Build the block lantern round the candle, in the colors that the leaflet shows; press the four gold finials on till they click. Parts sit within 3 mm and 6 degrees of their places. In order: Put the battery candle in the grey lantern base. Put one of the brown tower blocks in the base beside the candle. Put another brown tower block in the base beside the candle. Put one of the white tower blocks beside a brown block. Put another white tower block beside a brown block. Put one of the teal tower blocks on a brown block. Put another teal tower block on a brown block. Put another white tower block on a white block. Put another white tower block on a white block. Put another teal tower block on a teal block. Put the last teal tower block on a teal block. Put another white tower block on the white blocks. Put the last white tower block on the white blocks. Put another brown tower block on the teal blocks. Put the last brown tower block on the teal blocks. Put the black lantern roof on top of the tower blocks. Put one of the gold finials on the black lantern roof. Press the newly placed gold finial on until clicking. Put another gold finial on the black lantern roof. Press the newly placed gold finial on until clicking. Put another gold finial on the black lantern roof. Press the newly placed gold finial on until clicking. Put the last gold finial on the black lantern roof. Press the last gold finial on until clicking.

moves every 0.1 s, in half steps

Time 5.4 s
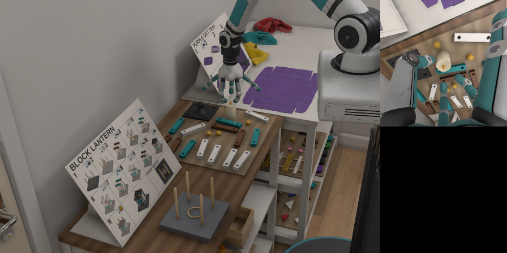C532 R530734683500600500488500401056t500460647i613463629m520527647r480527647l387463629e567586641

R503496497t500513495i496501504m493490495r507490495l504501504
Rt500503500i500500501m500501500r500501500l500500501
Rt500504499m499499499r501499499
Rt500498502m504505502r496505502l499500499
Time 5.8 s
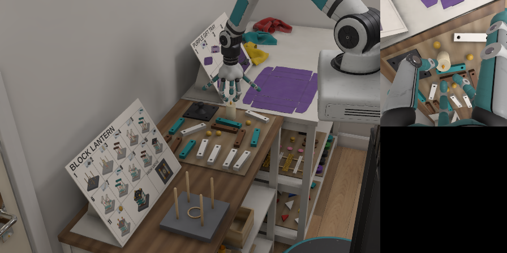C532 R530734683500600500488500401045t500467646i612464630m517524646r483524646l388464630e567586641

Ri501500499
R503508500l498499498
R503528500i502499498
R503544500t500502500i502499498m498498500r502498500l498499498
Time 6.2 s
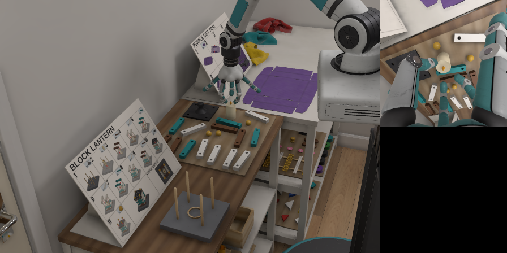C532 R530737683500600500488500401050t500467646i611464631m519526646r481526646l388463630e567588642

R501546499t500506500m497496500r503496500
R501534499t500504500i501500499
Rt500504500m497496500r503496500
R501500499t500504500m497496500r503496500
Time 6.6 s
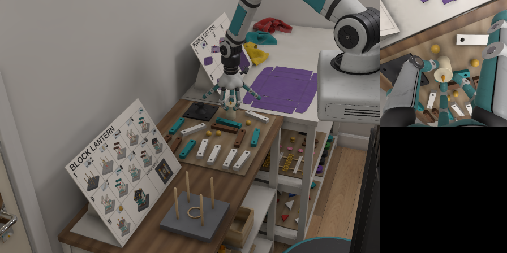C532 R530744684500600500488500401041t500471646i613463629m517523646r483523646l387463629e565594644

Rt500504500
Rt500501499m499499499r501499499
R501486499501498499500t500504498i496501503m498497498r502497498l502501502
R501466499i494502505l506502505
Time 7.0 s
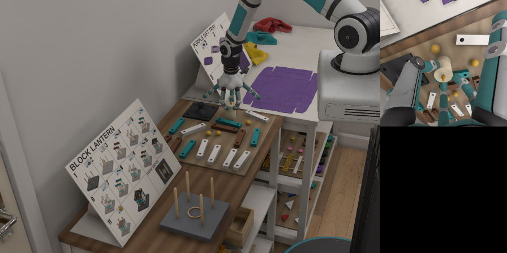C532 R531743683500600500488500401037t500473646i612464630m515521646r484521646l387463629e565593644

R500436497t500505498i494502505m497497498r503496498l507503506
R500410494i494502505l506502505
R497396484i494502505l506502505
R493396466i494502505m498497499l506502505
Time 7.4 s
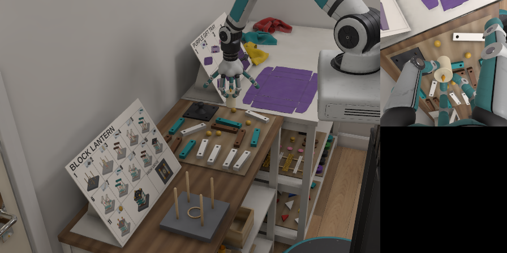C532 R530727682500600501488501401036t500473646i605466636m515521646r485521646l395466636e569580638

R487412441500498500500i494502504l506502504
R481434420500496500500i494502504l503501502
R478456404499494499500
R475474395497494500500i496501503l503501502
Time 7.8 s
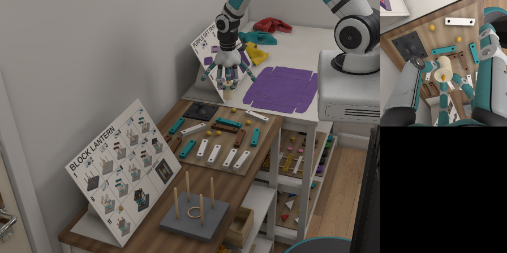C532 R526712667500600501491501400036t500473646i598468641m515521646r485521646l400468640e571567625

R476486393499494501500
R477490391500494500500
R476490393500494500500i501500499
R476488393497494500500
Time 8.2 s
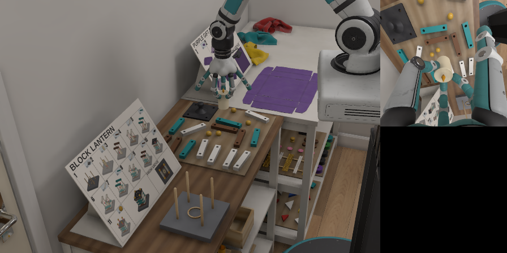C532 R520709643500600501495501400036t500473646i596469643m515521646r485521646l403469641e569562613

R476490393497494500500
R474490394499494501500i499500500
R476490393499494501500
R475488395499494501500i497501501
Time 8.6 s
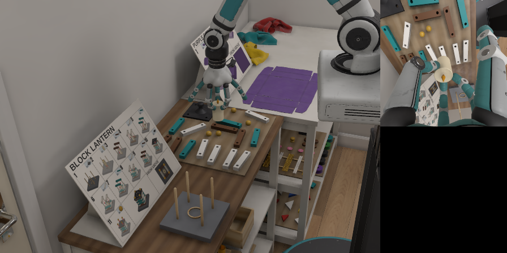C532 R514708620500600501500501400036t500473646i596469642m515521646r485521646l403469642e567559601

R477488394499494499500
R477488394499496499500
R474490394499494501500
R475492395499494501500
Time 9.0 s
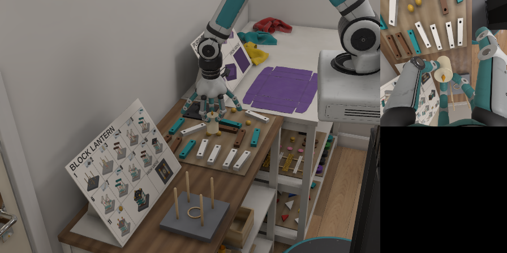C532 R509706597500600501504501400036t500473646i594470642m515521646r485521646l403469642e565558590

R477494394499494501500
R477496394499494501500
R475496395497494500500
R475498395497494500500
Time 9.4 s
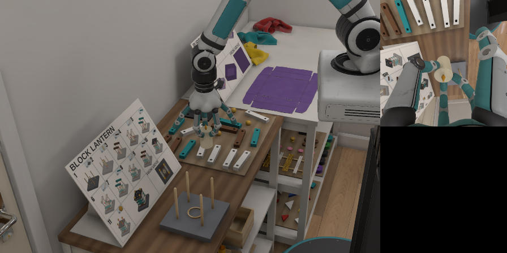C532 R503705574500600501508501400036t500473646i594470642m515521646r485521646l403469642e563560579

R475502395499494501500
R475504395499494501500
R475506395
R475506395499496499500
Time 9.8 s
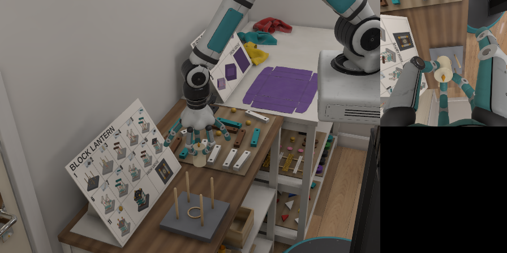C532 R497706551500600501512501401036t500473646i594470642m515521646r485521646l403469642e560564567

R480506410
R486504431499498501500
R492502459
hold
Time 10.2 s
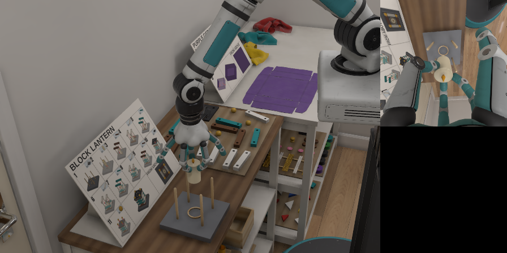C532 R493708536500600501514501401036t500473646i594470642m515521646r485521646l403469642e557569560

R501498499
hold
hold
hold
hold
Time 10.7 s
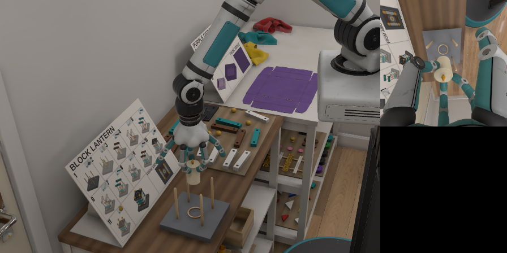C532 R493708535500600500514500401036t500473646i594470642m515521646r485521646l403469642e557569560

R504498504
hold
hold
hold
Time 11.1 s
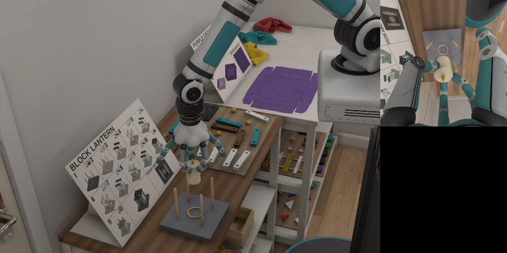C532 R494708535500600500514500401036t500473646i594470642m515521646r485521646l403469642e557569560

R501516501
R500536503
R501556504
R503570503
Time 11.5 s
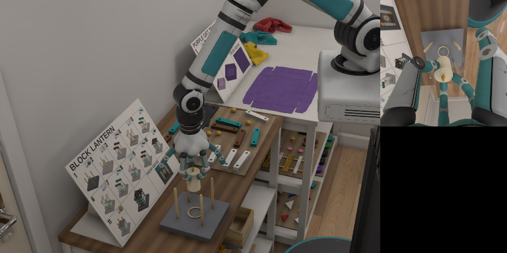C532 R493717536500600500514500401036t500473646i594470642m515521646r485521646l403469642e554573559

R501580501
R501584501
R504572502
R504556502
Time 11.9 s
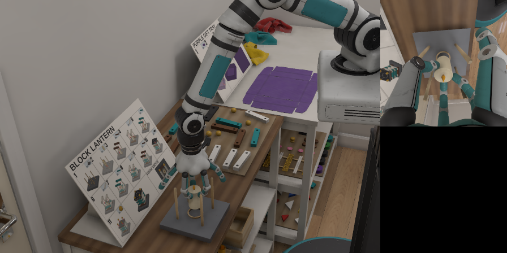C532 R493734536501600500514500401036t500473646i594470642m515521646r485521646l403469642e546585556

R501532501
R501518501
R503510503
R504510502
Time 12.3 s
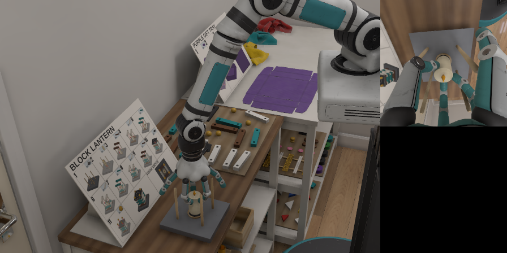C532 R493738536500600500514500401036t500473646i594470642m515521646r485521646l403469642e544589555

R503510500
R503508500
R501504501
Rt500505498i500500501r501496499
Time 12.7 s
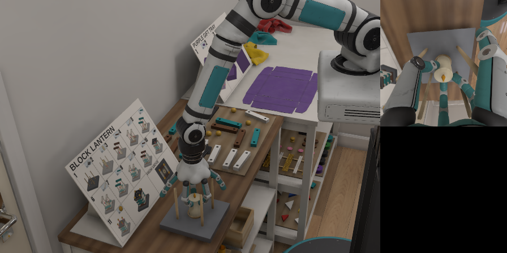C532 R493740536500600500514500401036t500473646i594470642m515521646r485521646l403469642e543590555

hold
hold
R501498501t500502499i499500500m499498499r501498499
R500500500t500499500i501500499m501500500r501500500
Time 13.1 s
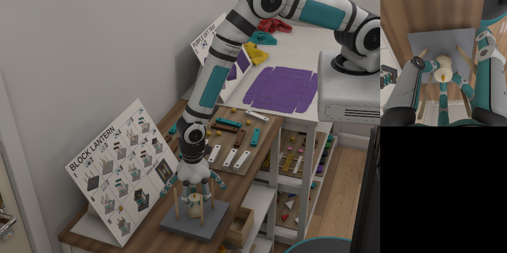C532 R493740536500600500514500401036t500473646i594469643m515521646r484521646l403469642e543590555

Rr500501500
R501500501i499500500m501501500
Rt500499500r499501500
Rm501502500r499501500
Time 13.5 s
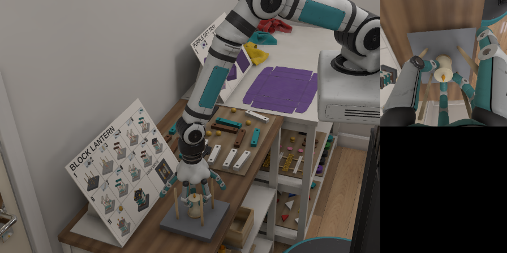C532 R493741536500600500514500401039t500472646i594469642m516522646r484522647l403469642e543591555

Rt500495500i501500500m503504500r497504500l499500499
Ri508497495m503505500r497504500l492497494
Ri511497493r497504500l489496492
R503494500i513496491l488496491
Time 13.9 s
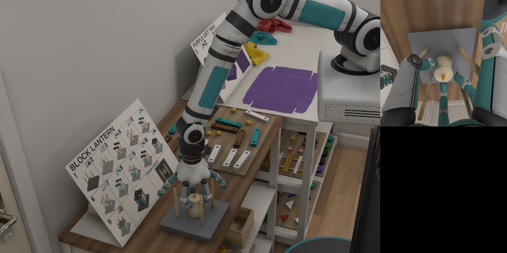C532 R493741536500600500514500401049t500467646i602467637m519526646r481526647l395466636e543591555

R503476500i513496490l491497493
R501452501i508497493l494498495
R501420501
R504402507500502500500t500501500m499499500r501499500
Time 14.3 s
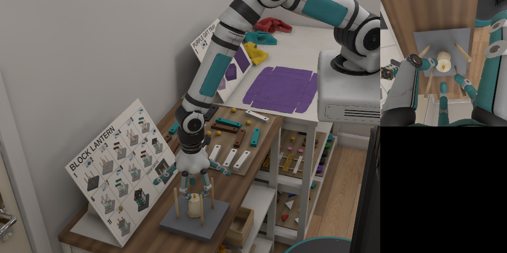C532 R493728536500600500513500401050t500467646i612464630m519527646r480527647l388463630e547584556

R507406531t500504500m497496500r503496500l499500499
R513430562500504500500t500508500m495493500r505493500
R517466587500510500500t500504500m498496500r503496500
R518498603500514500500t500504500m497496500r503496500
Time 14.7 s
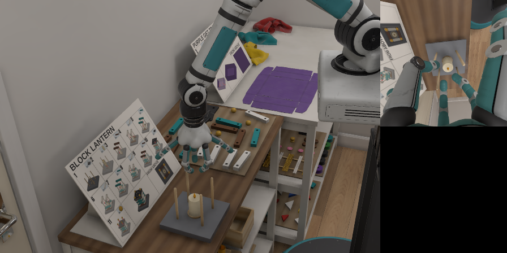C532 R496717550499600500508500400038t500473646i612463629m516522646r484522647l387464629e553572564

R519516610501514499500t500501500m500499500r501499500
R519520610501516499500t500504499i498501502m498497499r502497499l502501502
R520520609500516500500t500501500i501500500m499499500r501499500l500500499
R521520610500516500500t500499500m499500500l500500499
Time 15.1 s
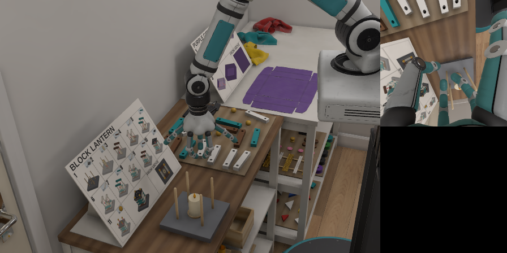C532 R499721573500600500497500400033t500475646i613463629m515520646r485520646l389464630e552571576

R519522610500516500500t500502499i499500501m498498499r502497499l501500501
R519524610500516500500t500500501i499500500m500499500r501499500l499499499
R519524610501516501500t500501500
R520524609503516500500t500503499i498501502m498498499r502497499l503501502
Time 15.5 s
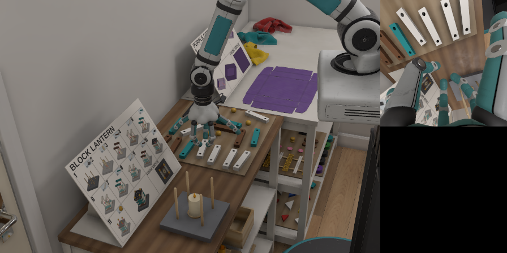C532 R503727596500600499485499401031t500476646i611464630m514519646r486519646l388463629e550573590

R520526606503516500500t500501500i502500499m500500501r500500501l499500500
R519528607500516500500t500501500i501500500m499500500r501499500l499500500
R519530607500516500500t500503499i496501503m498498499r502497499l502501502
R517528608501516501500t500499500i500499500m500499500r500500499l499500500
